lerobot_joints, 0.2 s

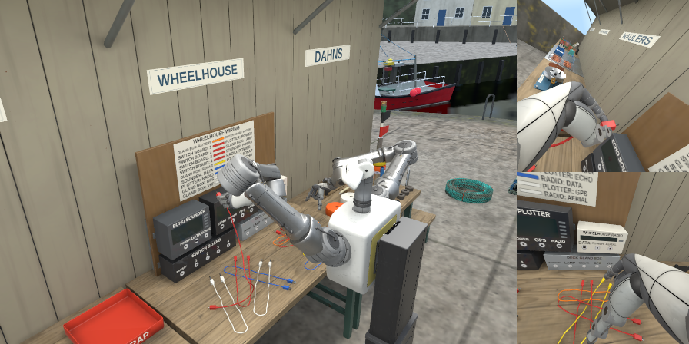R joints 88 108 -95 131 -115 41 -89, 492 -351 253, 18 38 -91, 90 -43 0, 71, tips 9 -10 133, 17 108 136, 7 47 81, -11 44 71. L joints 140 65 -112 133 -117 104 19, 548 252 511, 95 -1 -31, -1 -100 0, 2, tips 16 -36 134, 18 -60 135, 7 -49 67, -11 -47 60. Torso joints 784. Base. Camera -456 1143 1168, 62 -69 -38, -75 -66 -3
{"right_j1.pos": 88.3, "right_j2.pos": 108.3, "right_j3.pos": -94.6, "right_j4.pos": 130.7, "right_j5.pos": -115.3, "right_j6.pos": 41.4, "right_j7.pos": -89.3, "right_grip.pos": 69, "right_thumb_x.pos": 8.7, "right_thumb_y.pos": -10.2, "right_thumb_z.pos": 133.0, "right_index_x.pos": 16.7, "right_index_y.pos": 107.7, "right_index_z.pos": 135.6, "right_middle_x.pos": 6.6, "right_middle_y.pos": 46.6, "right_middle_z.pos": 80.6, "right_ring_x.pos": -10.8, "right_ring_y.pos": 43.8, "right_ring_z.pos": 71.4, "left_j1.pos": 140.4, "left_j2.pos": 65.0, "left_j3.pos": -112.4, "left_j4.pos": 133.1, "left_j5.pos": -117.2, "left_j6.pos": 103.6, "left_j7.pos": 19.5, "left_grip.pos": 2, "left_thumb_x.pos": 16.2, "left_thumb_y.pos": -35.9, "left_thumb_z.pos": 133.9, "left_index_x.pos": 17.7, "left_index_y.pos": -60.0, "left_index_z.pos": 134.6, "left_middle_x.pos": 7.1, "left_middle_y.pos": -49.2, "left_middle_z.pos": 67.3, "left_ring_x.pos": -11.4, "left_ring_y.pos": -46.7, "left_ring_z.pos": 60.4, "t1.pos": 783.8, "forward.pos": 0.0, "left.pos": 0.0, "turn_left.pos": 0.0}

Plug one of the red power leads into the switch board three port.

{"right_j1.pos": 88.4, "right_j2.pos": 108.2, "right_j3.pos": -94.6, "right_j4.pos": 130.6, "right_j5.pos": -115.2, "right_j6.pos": 41.5, "right_j7.pos": -89.4, "right_grip.pos": 69, "right_thumb_x.pos": 8.8, "right_thumb_y.pos": -9.9, "right_thumb_z.pos": 133.1, "right_index_x.pos": 16.6, "right_index_y.pos": 112.3, "right_index_z.pos": 133.8, "right_middle_x.pos": 6.6, "right_middle_y.pos": 46.6, "right_middle_z.pos": 80.5, "right_ring_x.pos": -10.8, "right_ring_y.pos": 43.8, "right_ring_z.pos": 71.3, "left_j1.pos": 135.5, "left_j2.pos": 55.7, "left_j3.pos": -113.8, "left_j4.pos": 129.7, "left_j5.pos": -113.4, "left_j6.pos": 100.9, "left_j7.pos": 24.4, "left_grip.pos": 0, "left_thumb_x.pos": 18.0, "left_thumb_y.pos": -75.3, "left_thumb_z.pos": 114.2, "left_index_x.pos": 25.8, "left_index_y.pos": -22.8, "left_index_z.pos": 111.7, "left_middle_x.pos": 7.1, "left_middle_y.pos": -49.2, "left_middle_z.pos": 66.5, "left_ring_x.pos": -11.4, "left_ring_y.pos": -46.7, "left_ring_z.pos": 60.4, "t1.pos": 783.1, "forward.pos": -0.1, "left.pos": -0.2, "turn_left.pos": 0.0}
